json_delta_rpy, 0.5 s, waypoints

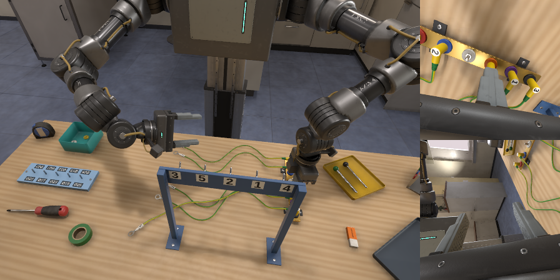R 463 -16 246, -50 84 -23, 36 -5 -93, 70. L 466 315 67, 0 0 -100, 97 23 0, 0. Camera 987 129 736, -70 -13 -70, -19 98 0

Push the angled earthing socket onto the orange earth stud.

{"right": {"position": {"x": 1.3, "y": 0.7, "z": -0.1}, "rotation": {"roll": 0.0, "pitch": 0.1, "yaw": 0.0}}, "left": {"position": {"x": -0.2, "y": 0.6, "z": 61.0}, "rotation": {"roll": -0.2, "pitch": 0.3, "yaw": 0.0}, "grip": 0.36}}
